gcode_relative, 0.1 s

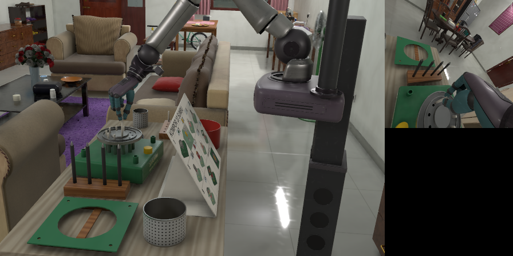R 597 160 214, 3 5 -100, 50 86 6, 0, tips 16 38 125, 17 55 126, 6 45 65, -10 42 58, -22 41 52. Base. Camera -37 1343 666, 29 -89 -35, -95 -31 3

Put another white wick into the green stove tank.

G4 P0
